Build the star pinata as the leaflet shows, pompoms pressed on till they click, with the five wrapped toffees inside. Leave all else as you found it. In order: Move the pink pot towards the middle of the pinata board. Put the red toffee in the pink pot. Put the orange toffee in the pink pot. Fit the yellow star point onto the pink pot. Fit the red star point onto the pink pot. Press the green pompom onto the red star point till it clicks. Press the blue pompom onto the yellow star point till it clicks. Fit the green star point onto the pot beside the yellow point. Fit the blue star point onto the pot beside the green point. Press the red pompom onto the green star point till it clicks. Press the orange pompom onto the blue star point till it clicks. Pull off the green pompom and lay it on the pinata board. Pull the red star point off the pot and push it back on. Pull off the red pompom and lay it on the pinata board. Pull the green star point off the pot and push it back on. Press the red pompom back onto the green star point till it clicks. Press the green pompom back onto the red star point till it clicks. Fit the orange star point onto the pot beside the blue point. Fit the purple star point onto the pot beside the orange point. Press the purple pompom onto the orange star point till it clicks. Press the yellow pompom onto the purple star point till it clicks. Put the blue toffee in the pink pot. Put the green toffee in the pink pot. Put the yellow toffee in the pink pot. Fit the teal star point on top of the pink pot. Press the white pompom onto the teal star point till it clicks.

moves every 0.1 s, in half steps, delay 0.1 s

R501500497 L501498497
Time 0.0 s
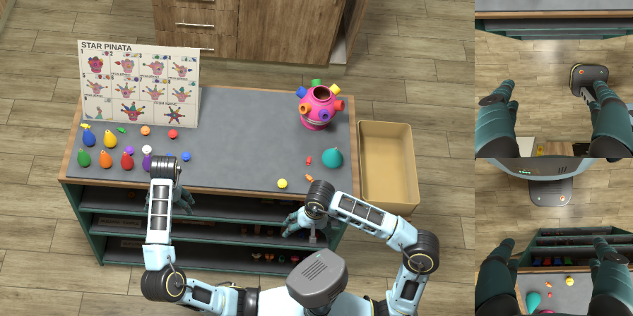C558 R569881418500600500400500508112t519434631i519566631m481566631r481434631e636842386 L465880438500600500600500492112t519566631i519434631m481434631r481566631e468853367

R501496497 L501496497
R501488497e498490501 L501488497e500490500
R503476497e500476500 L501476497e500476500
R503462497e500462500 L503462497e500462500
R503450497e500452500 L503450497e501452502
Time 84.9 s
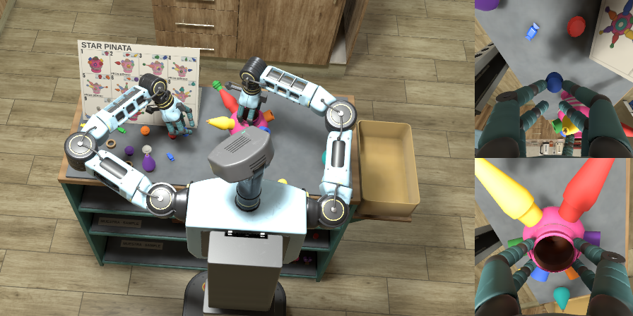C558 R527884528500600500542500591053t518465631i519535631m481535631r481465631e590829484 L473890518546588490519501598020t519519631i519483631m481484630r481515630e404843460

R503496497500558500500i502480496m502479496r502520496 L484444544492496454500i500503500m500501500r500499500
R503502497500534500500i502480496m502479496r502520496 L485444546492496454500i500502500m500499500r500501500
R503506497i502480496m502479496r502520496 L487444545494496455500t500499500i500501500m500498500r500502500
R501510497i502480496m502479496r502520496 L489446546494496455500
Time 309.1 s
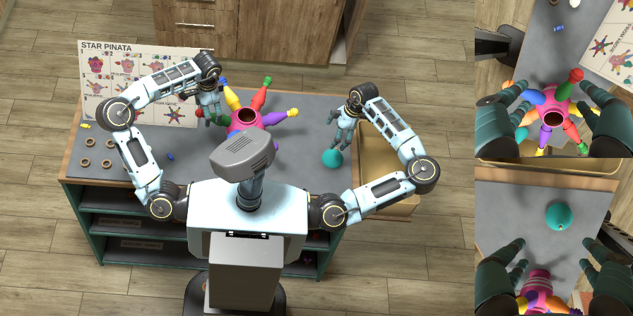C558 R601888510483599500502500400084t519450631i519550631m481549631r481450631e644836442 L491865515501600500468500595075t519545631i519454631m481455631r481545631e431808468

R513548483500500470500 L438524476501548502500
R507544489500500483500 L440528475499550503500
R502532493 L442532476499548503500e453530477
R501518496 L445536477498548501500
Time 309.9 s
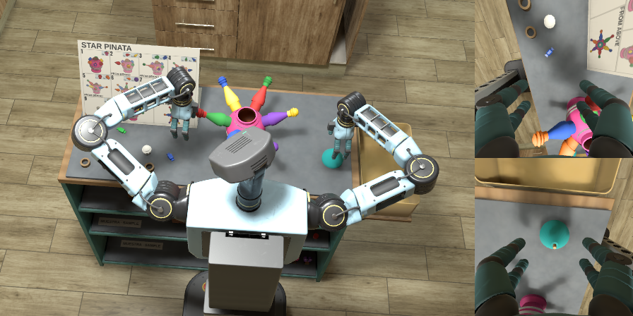C558 R603897508500600500503500400084t519450631i519550631m481549631r481450631e644837443 L472876508501600500524500597075t519545631i519454631m481455631r481545631e413820460

L462554484501548502500e467548486
Re499506504 L465558485501548502500e470552488
L470560488500548500500
L474562488500548500500
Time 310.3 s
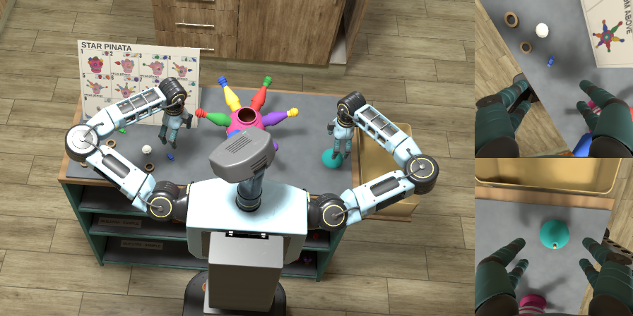C558 R603897508500600500503500400084t519450631i519550631m481549631r481450631e644837443 L466885506500600500550500587075t519545631i519454631m481455631r481545631e407828457

L479566490500548500500
L484572491500548500500e487542498
L487578492500544500500
L490582495500534500500
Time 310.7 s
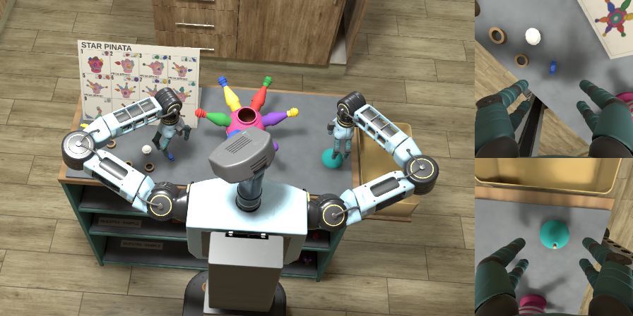C558 R603897508500600500503500400084t519450631i519550631m481549631r481450631e644838443 L462897504500600500572500570075t519545631i519454631m481455631r481545631e403835456

L494576496500522500500
L497560497e499530509
L499538496
hold
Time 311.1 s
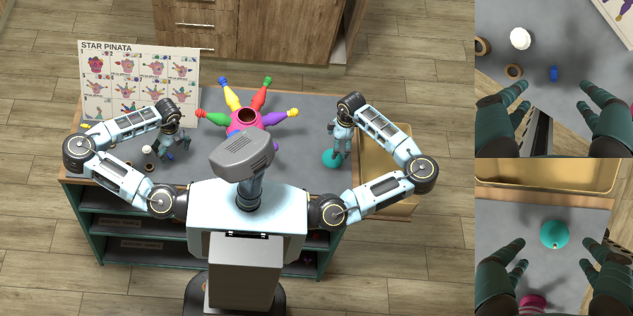C558 R603897508500600500503500400084t519450631i519550631m481549631r481450631e644838443 L461909504500600499580500560075t519545631i519454631m481455631r481545631e403840457

hold
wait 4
R501500497 L502498499
hold
hold
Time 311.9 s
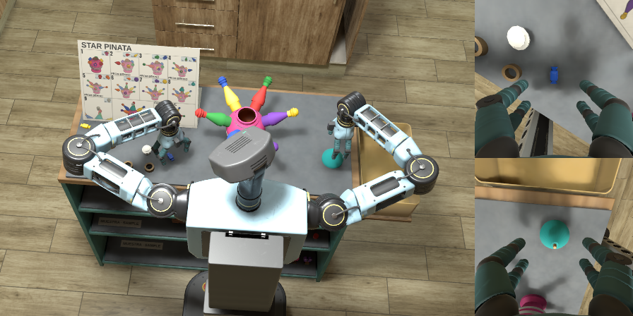C558 R603897508500600500503500400084t519450631i519550631m481549631r481450631e644838443 L461910504500600500580500560075t519545631i519454631m481455631r481545631e402842457

R501498497
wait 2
Lt500487500i500512500m500513500r500487500
L499498498i500513500
Lt500488500i500512500m500513500r500487500
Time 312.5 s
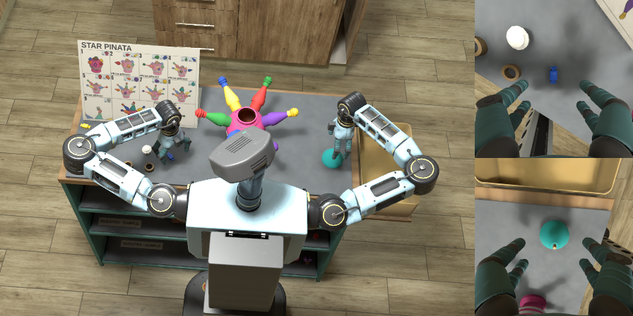C558 R603897508500600500503500400084t519450631i519550631m481549631r481450631e644838443 L461910504500600500580500560071t519543631i519456631m481456631r481543631e402842457

Lt500488500i500512500m500512500r500488500
L499508496503502501500t500499500i500502500m500502500r500498500
L501520496t500494499i500509499m500508499r500491499
L500536494502504499500t500496500i500505500m500505500r500495500
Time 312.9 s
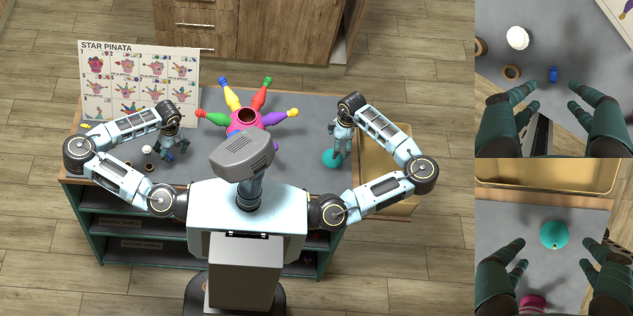C558 R603897508500600500503500400084t519450631i519550631m481549631r481450631e644838443 L461910504500600500580500560042t519528631i519470631m481470631r481529631e402842457

L501546496500504500500
L499546496t500499500i500503500r500497500
L499542498t500493499i500511498m500511498r500489498
L499530498t500498500i500503500m500503500r500497500
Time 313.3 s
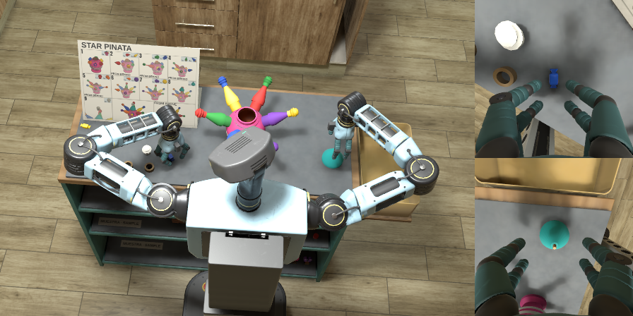C558 R603897508500600500503500400084t519450631i519550631m481549631r481450631e644838443 L461917504500600500581500558034t519525631i519475631m481475631r481524631e403844458

L499520498t500500501i500499500m500499500r500502500e502514506
L499510498t500503501r500505501
hold
hold
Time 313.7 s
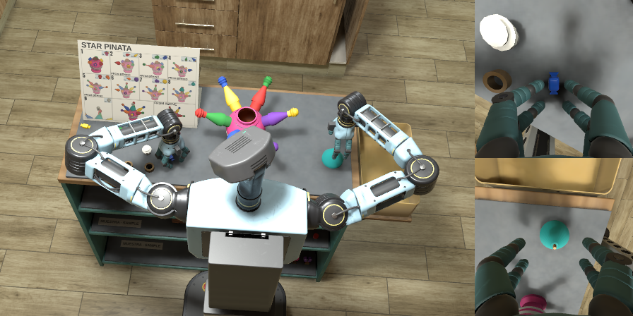C558 R603897508500600500503500400084t519450631i519550631m481549631r481450631e644838443 L461921504500600500581500558030t519523631i519477631m481477630r481522631e403846459

hold
L501500497t500493500i500505501m500505501r500495501
Lt500488499i500511500m500511500r500488500
Lt500489500i500511500m500511500r500489500
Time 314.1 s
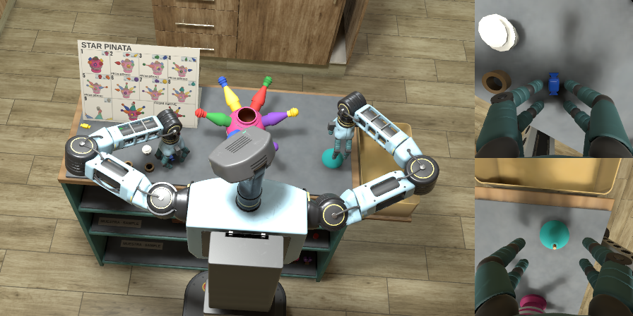C558 R603897508500600500503500400084t519450631i519550631m481549631r481450631e644838443 L461921504500600500581500558027t519521631i519478631m481478631r481522631e403846459

L499500498t500497499i500505499m500505499r500494498
Lt499500500i500501500m500503500r500497500
Lt500497499i500504499m500503499r500496499
Lt500493498i500509497m500508497r500492497
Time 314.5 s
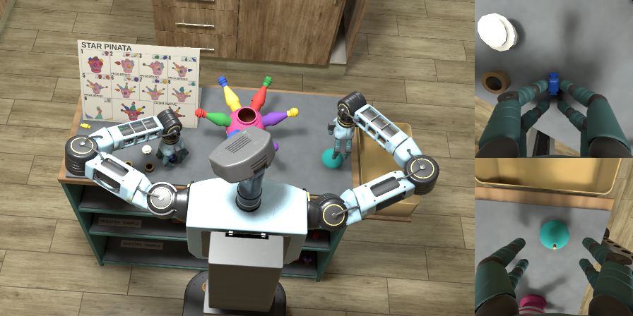C558 R603897508500600500503500400084t519450631i519550631m481549631r481450631e644838443 L461921504500600500581500558014t518515631i519484631m481486631r481513631e403846459

L499498498t500493498i500510497m500508497r500491497
L499488498i500510496r500493497
L499474498t500494498
L501446497
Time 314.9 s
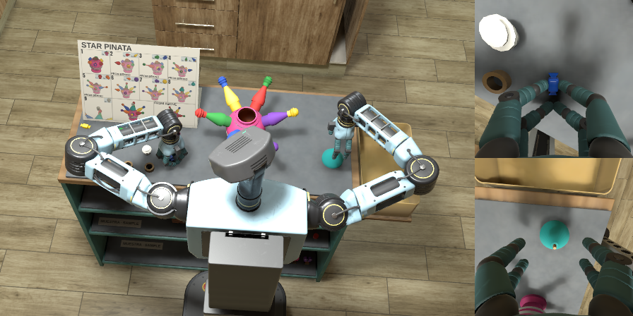C558 R603897508500600500503500400084t519450631i519550631m481549631r481450631e644838443 L461921504500600500581500558011t518513631i519485631m481492628r481506628e403846459

L504420499497500499500
L511392502494500496500
L521376505489502493500
L533368509486502490500e522454524
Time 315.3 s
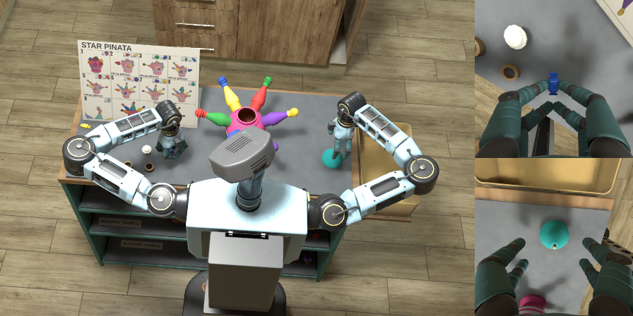C558 R603897507500600500503500400084t519450631i519550631m481549631r481450631e644838443 L462907504501600499581500558011t519513631i519485631m481492628r481506628e402844457

L545368513483502489500e533446537
L558372519483502489500e545442548
L570378522483502489500e557440556
L584386525485502488500
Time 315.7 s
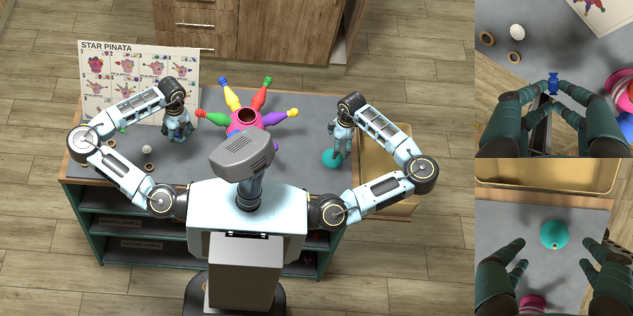C558 R603897508500600500503500400084t519450631i519550631m481549631r481450631e644838443 L470886507507599490582500557011t519513631i519485631m481492628r481506628e406836462

L593394528485502488500
L603408531485500488500
L612422534483500489500
L622442537483500489500
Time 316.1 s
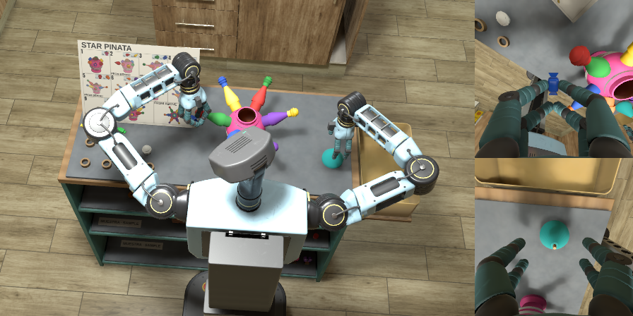C558 R603897508500600500503500400084t519450631i519550631m481549631r481450631e644838443 L485869511513597482583500556011t519513631i519485631m481492628r481506628e418827472

L627464539485502488500
L631492539485502488500e618496561
L630518540485500488500e619510557
L625542540487500488500e617526551
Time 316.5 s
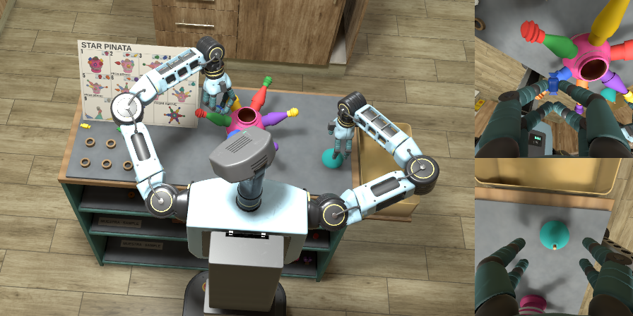C558 R604897508500600500503500400084t519450631i519550631m481549631r481450631e644838443 L506863518518594472583501555011t519513631i519485631m481492628r481506628e436823483

L616558537487500488500e610538545
L591570529
L564574519495500493500
L536564510
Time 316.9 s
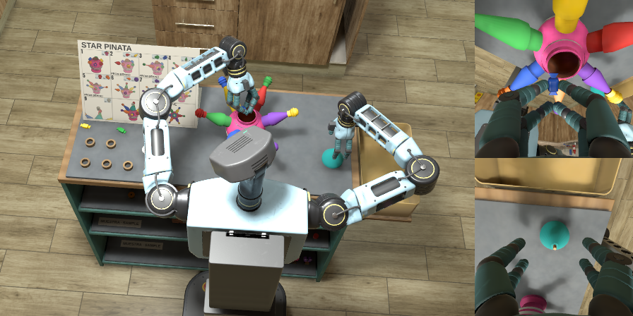C558 R604897508500600500503500400084t519450631i519550631m481549631r481450631e644838442 L524872523522591465584501555011t519513631i519485631m481492628r481506628e454828490

L514548503
R497498497 L502528499
hold
hold
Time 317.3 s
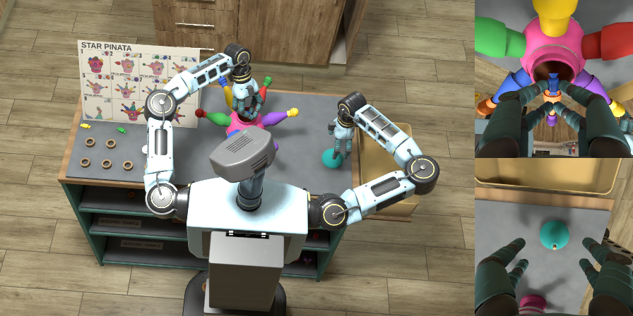C558 R604897508500600500503500400084t519450631i519550631m481549631r481450631e644838442 L527880524523591465584500555011t519513631i519485631m481492628r481506628e457832492

L499500498
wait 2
Lt500497499i500505499m500501500r500499500
L497496499t500499500i500499500m500499500r500499500
Lt500502500i500498500m500498500r500502500
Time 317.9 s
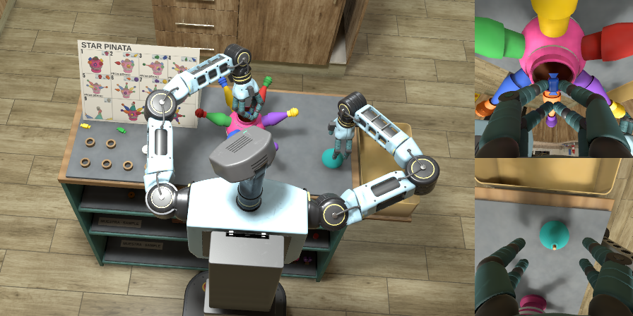C558 R604897507500600500503500400084t519450631i519550631m481549631r481450631e644838442 L527880525523591465583500555011t519513631i519485631m481492628r481506628e457833492

Lt500504500i500496500m500496500r500504500
L494490500t500510500i500492500m500490501r500512501
L489478504m500489502r500513502
L470462511500498500500t500506500i500496500m500490502r500512502
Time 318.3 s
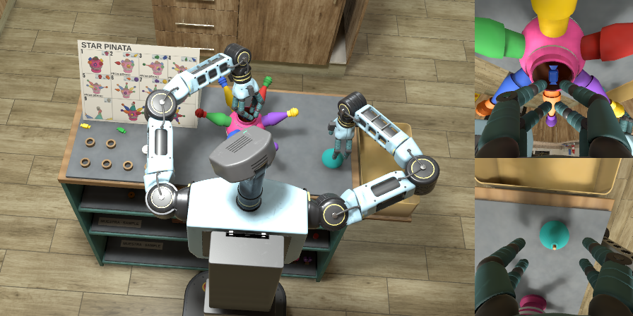C558 R604897508500600500503500400084t519450631i519550631m481549631r481450631e644838442 L527880525523591465583500555020t519517631i519481631m481488629r481510629e458832492

L448450515503496501500
L417444513505492502500m500496501r500505501
L393444509510490503500
L374450503513488506500
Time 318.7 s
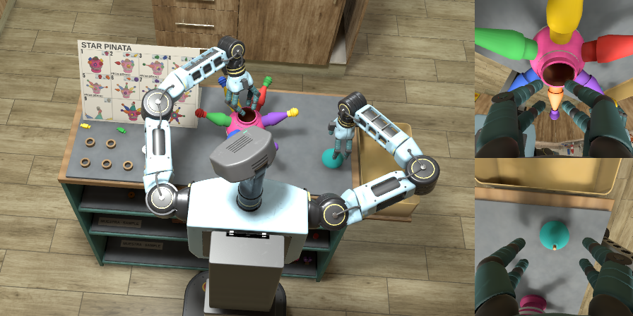C558 R604897508500600500503500400084t519450631i519550631m481549631r481450631e644838442 L521873527524591467582499557030t519523631i519477631m481479631r481521631e454830491

L365458502513486506500m500499500
L361466499513484508500e407480455
L361474499513484508500
L361486497513484508500
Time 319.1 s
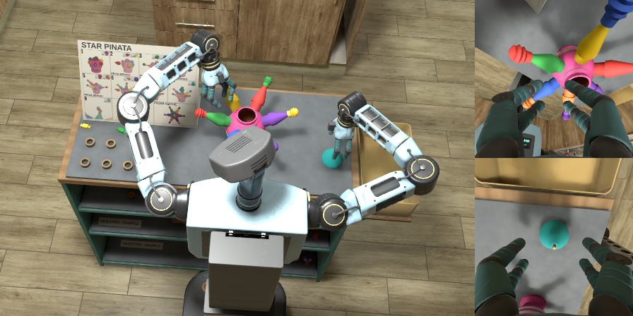C558 R604897507500600500503500400084t519450631i519550631m481549631r481450631e644838442 L500865529524594475578497563030t519523631i519477631m481477631r481523631e437826485

L359498498512484509500
L359512498512484509500
L361524497512484510500
L365538498512484510500e430526442
